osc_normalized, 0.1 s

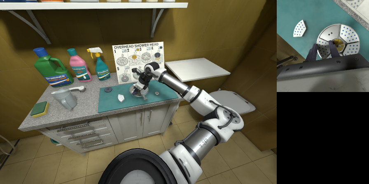R 727 14 47, 17 41 -89, 91 -41 -1, 38. Camera 252 -1 500, 72 -1 -70, -1 -100 0

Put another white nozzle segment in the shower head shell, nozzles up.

[0.001, 0.000, 0.003, 0.000, 0.000, 0.000, 0.02]
